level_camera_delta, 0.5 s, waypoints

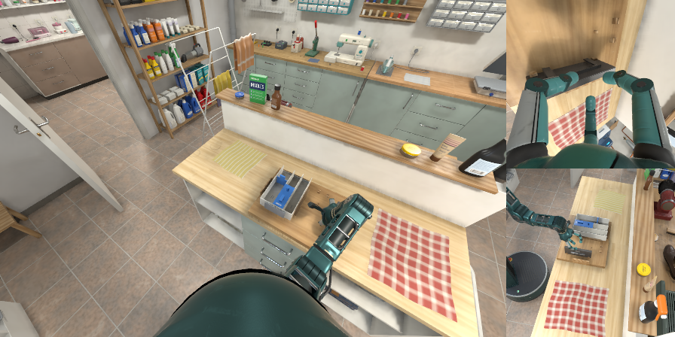R 341 722 376, 34 80 49, 79 -53 31, 45, tips 0 -31 153, 27 15 152, -27 15 152. Base. Camera 869, 0 75 66, 100 0 0

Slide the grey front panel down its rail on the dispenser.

R500537498482498514501t500500500i500501500m500501500 B500500500
